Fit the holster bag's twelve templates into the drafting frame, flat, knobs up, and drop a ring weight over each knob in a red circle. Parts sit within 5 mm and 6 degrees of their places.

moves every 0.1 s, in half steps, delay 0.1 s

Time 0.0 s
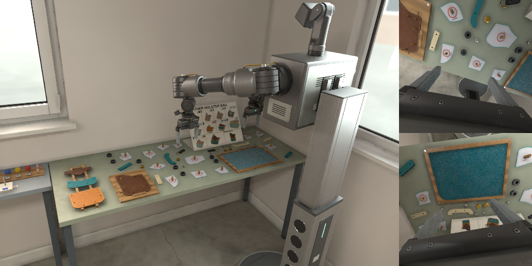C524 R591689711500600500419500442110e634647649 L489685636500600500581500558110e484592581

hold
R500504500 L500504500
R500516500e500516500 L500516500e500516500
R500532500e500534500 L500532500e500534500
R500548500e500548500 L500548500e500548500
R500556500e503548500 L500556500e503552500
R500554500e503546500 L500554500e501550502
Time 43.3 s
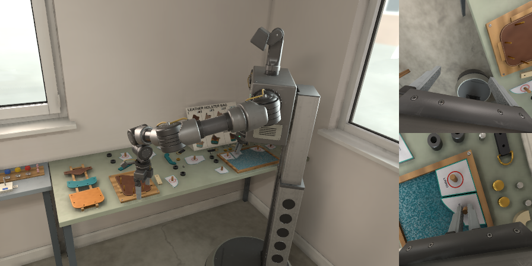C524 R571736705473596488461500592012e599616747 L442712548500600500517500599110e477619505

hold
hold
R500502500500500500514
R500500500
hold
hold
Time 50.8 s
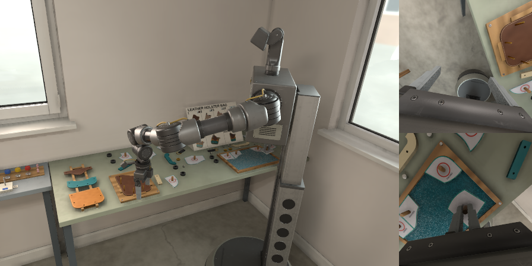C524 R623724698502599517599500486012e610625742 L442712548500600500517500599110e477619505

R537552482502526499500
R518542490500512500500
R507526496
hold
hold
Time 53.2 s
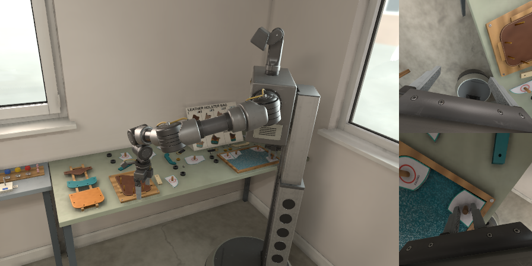C524 R630737694505599516595500469026e611637737 L442712548500600500517500599110e477619505

hold
R500492500
R501482502500500500510
R503458510
R504440523497500500500
R509436550496500501500
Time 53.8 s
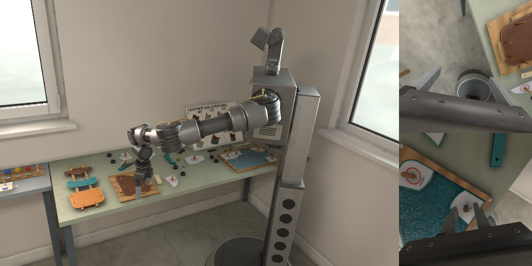C524 R631731695505599516595500469036e612635738 L442712548500600500517500599110e477619505

R512450576493500504500
R517468604491498505500
R522482621488500505500
R524494630487500503500
R525500628486500502500
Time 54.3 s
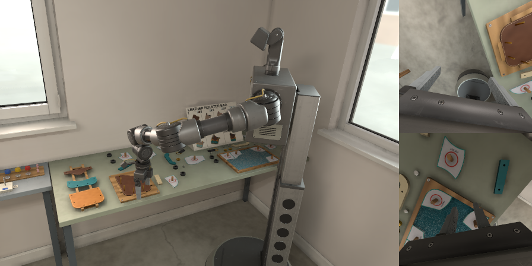C524 R634722717502600509595501469036e610609746 L442712548500600500517500599110e477619505

R522508618488500502500
R519516602491500502500
R511528572494500502500
R506534547496500501500
R503528521
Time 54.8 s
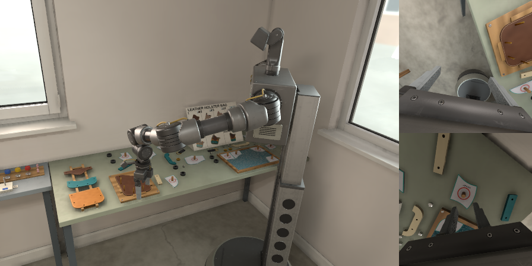C524 R638726742500600501595500469036e609601747 L442712548500600500517500599110e477619505

R502518509
hold
hold
hold
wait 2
R503512503
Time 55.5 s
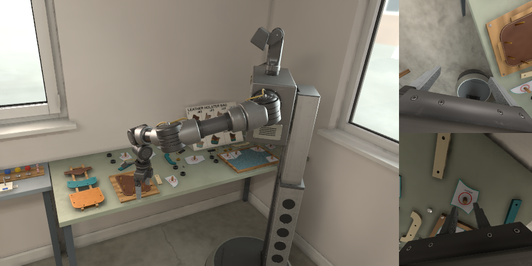C524 R639729744500600500595500469036e609605747 L442712548500600500517500599110e477619505

R502524506
R502538506
R502542506
R501538502
R501524502
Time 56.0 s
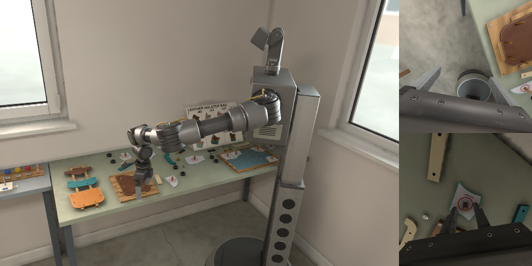C524 R639737745500600500595500469036e609611746 L442712548500600500517500599110e477619505

R502510499
hold
hold
R500500500500500500464
hold
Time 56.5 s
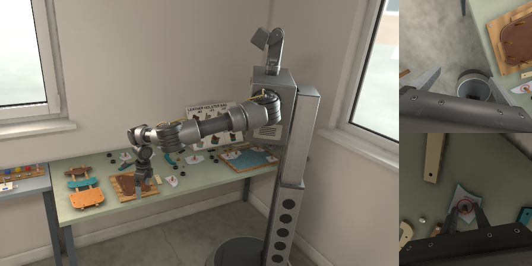C524 R640739745500600500595500469036e609615745 L442712548500600500517500599110e477619505

R500502500
hold
hold
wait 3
R500494500
R499482498500502500500
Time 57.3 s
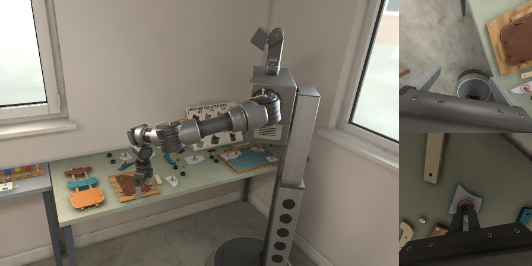C524 R640739745500600500595500469012e609615745 L442712548500600500517500599110e477619505

R496456495500508500500
R494434490500516500500
R489428478500532500500
R483438465500548500500
R477460451498566501500
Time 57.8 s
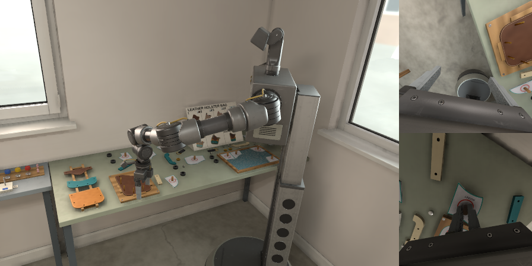C524 R638728743500600501591500458012e609603747 L442712548500600500517500599110e477619505

R472478445498578501500
R469492439498584501500
R469496439500586500500
R471500438500586500500
R469502439500584500500
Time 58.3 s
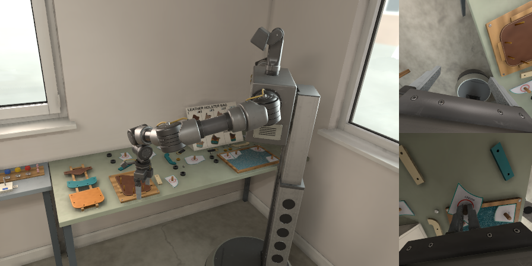C524 R632722730500600500547500412012e608597747 L442712548500600500517500599110e477619505

R468504438498584501500
R469506442498582501500
R473518447498576501500
R477530454500564500500
R483544465500548500500
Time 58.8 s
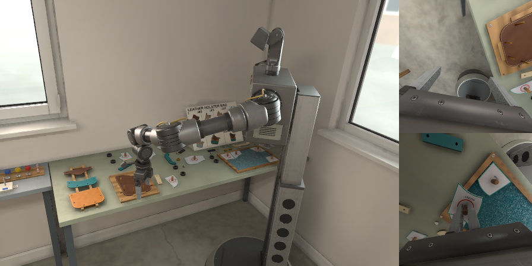C524 R624724715500600500479500402012e608602747 L442712548500600500517500599110e477619505

R489550478500530500500
R494542490500516500500
R499524496
R502510499
hold
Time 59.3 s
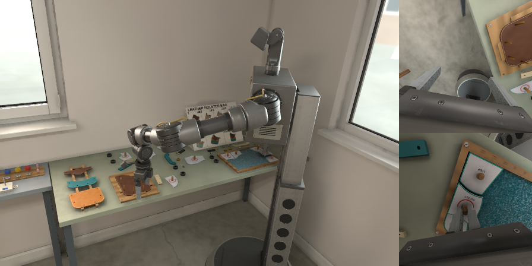C524 R622733710500600500455500411012e608613746 L442712548500600500517500599110e477619505

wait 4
R500500500
hold
hold
R498504501
R498508501
R498510501
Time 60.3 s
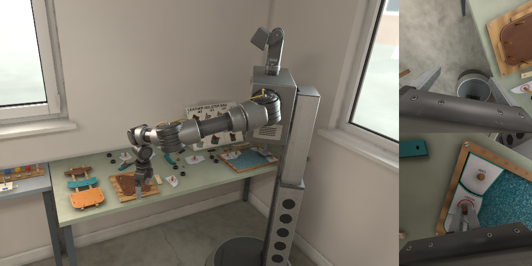C524 R622734710500600500455500411012e608613746 L442712548500600500517500599110e477619505

R500510500
R501508502
R504506502
hold
R502502499
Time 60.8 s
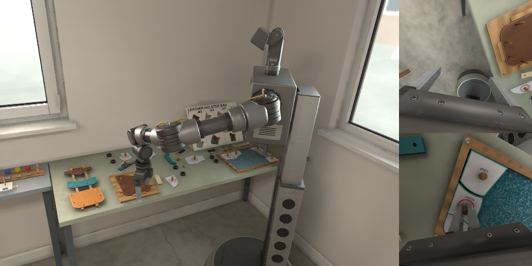C524 R622736711500600500455500411012e608615746 L442712548500600500517500599110e477619505

R500502500
hold
hold
R500500500500500500515
hold
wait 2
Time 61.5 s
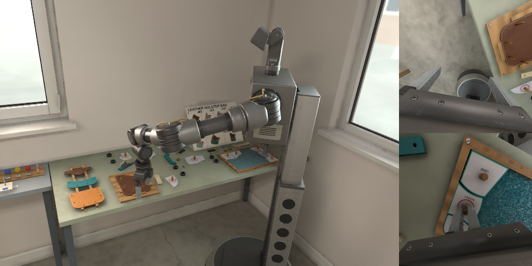C524 R622737710500600500455500411019e608615745 L442712548500600500517500599110e477619505

hold
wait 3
R500490500
R500478503500500500510
R496454514500498500500
R491436529500494500500
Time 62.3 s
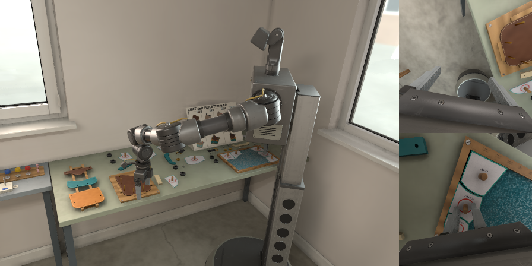C524 R622735711500600500455500411027e608614746 L442712548500600500517500599110e477619505

R483434560500490500500
R475448587500484500500
R467470615500480500500
R463484632500476500500e506438498
R460492642500476500500
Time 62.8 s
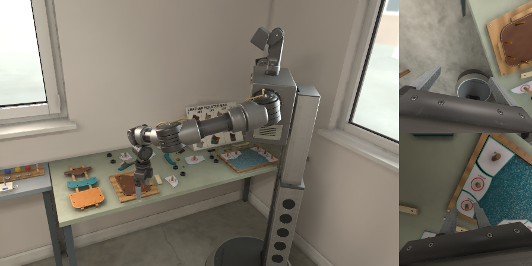C524 R617722727500600500465500406037e607594748 L442712548500600500517500599110e477619505

R461496639500476500500
R462502640500476500500
R459508640500474500500
R461512630500476500500
R465516614502480499500
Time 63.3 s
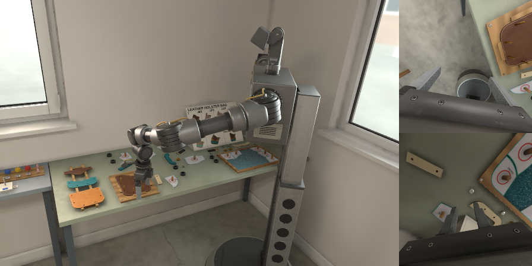C524 R608722761500600500485500401037e607590748 L442712548500600500517500599110e477619505

R475526582502486499500
R484532553502490499500
R492530528
R498520513501498502500
R500510503
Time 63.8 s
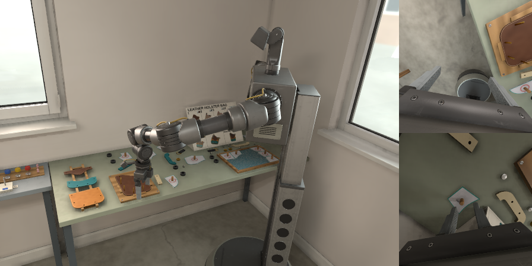C524 R602728780500600499497499400037e604602748 L442712548500600500517500599110e477619505

hold
hold
hold
hold
R503512503
R504524507
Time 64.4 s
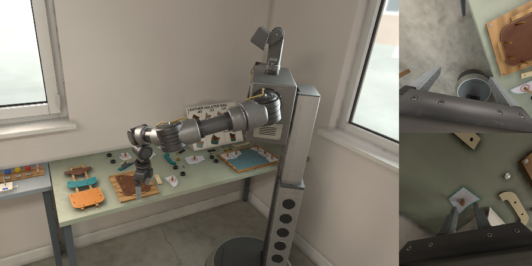C524 R602729781500600500497500400037e603604748 L442712548500600500517500599110e477619505

R502538506
R501544504
R500538503
R501526502
R500512500
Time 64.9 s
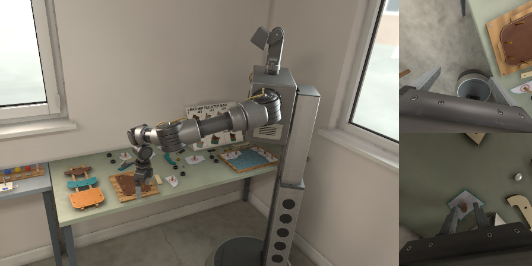C524 R602738782500600500497500400037e602613747 L442712548500600500517500599110e477619505

hold
hold
R500500500500500500464
hold
hold
